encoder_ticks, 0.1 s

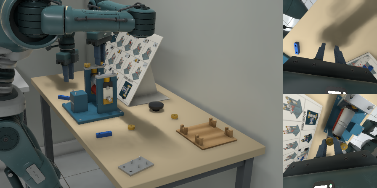R joints 87 21 -88 117 -92 92 150, 332 -20 176, -1 0 -100, -80 -60 0, 22. L joints 82 59 -114 137 -116 72 -148, 276 207 49, -1 0 -100, 77 64 -1, 30. Torso joints 433. Base. Camera -207 -1340 576, 45 82 -35, 88 -48 1
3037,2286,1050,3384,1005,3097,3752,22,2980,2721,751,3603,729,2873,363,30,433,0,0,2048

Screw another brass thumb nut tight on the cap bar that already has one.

3038,2284,1050,3381,1007,3098,3425,37,2980,2721,751,3602,729,2872,363,30,433,0,0,2048
